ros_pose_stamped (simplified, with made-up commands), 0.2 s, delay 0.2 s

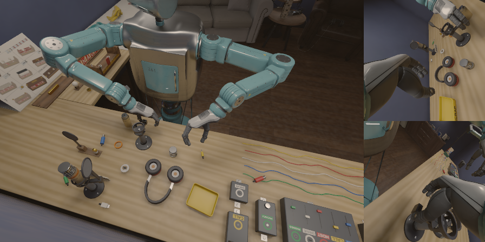R 373 6 115, -1 0 -100, -6 100 1, 64, tips 15 7 125, 21 86 126, 4 86 126. L 487 268 231, 39 2 -92, -44 88 -17, 42, tips 15 -18 125, 21 -75 126, 4 -76 125. Base. Camera 834 302 823, -58 -15 -80, -26 97 0
right_pose: {position: {x: 0.3726, y: 0.0058, z: 0.1149}, orientation: {x: 0.032, y: -0.999, z: -0.003, w: 0.003}}
right_gripper: {position: 0.0643}
right_thumb: {thumb_x: 0.0155, thumb_y: 0.0070, thumb_z: 0.1246}
right_index: {index_x: 0.0212, index_y: 0.0861, index_z: 0.1255}
right_middle: {middle_x: 0.0038, middle_y: 0.0865, middle_z: 0.1256}
left_pose: {position: {x: 0.4870, y: 0.2679, z: 0.2314}, orientation: {x: -0.240, y: 0.950, z: -0.037, w: 0.198}}
left_gripper: {position: 0.0424}
left_thumb: {thumb_x: 0.0149, thumb_y: -0.0182, thumb_z: 0.1246}
left_index: {index_x: 0.0213, index_y: -0.0754, index_z: 0.1257}
left_middle: {middle_x: 0.0045, middle_y: -0.0758, middle_z: 0.1254}
base: {forward: 0.0000, left: 0.0000, turn_left: 0.000}

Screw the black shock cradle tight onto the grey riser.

right_pose: {position: {x: 0.3731, y: 0.0026, z: 0.1309}, orientation: {x: 0.030, y: -1.000, z: -0.001, w: 0.001}}
right_gripper: {position: 0.0650}
right_thumb: {thumb_x: 0.0148, thumb_y: 0.0064, thumb_z: 0.1246}
right_index: {index_x: 0.0211, index_y: 0.0864, index_z: 0.1255}
right_middle: {middle_x: 0.0038, middle_y: 0.0869, middle_z: 0.1257}
left_pose: {position: {x: 0.4871, y: 0.2678, z: 0.2314}, orientation: {x: -0.240, y: 0.950, z: -0.037, w: 0.198}}
left_thumb: {thumb_x: 0.0150, thumb_y: -0.0180, thumb_z: 0.1246}
left_index: {index_x: 0.0212, index_y: -0.0755, index_z: 0.1257}
left_middle: {middle_x: 0.0045, middle_y: -0.0759, middle_z: 0.1253}
base: {forward: 0.0001, left: 0.0000, turn_left: 0.000}
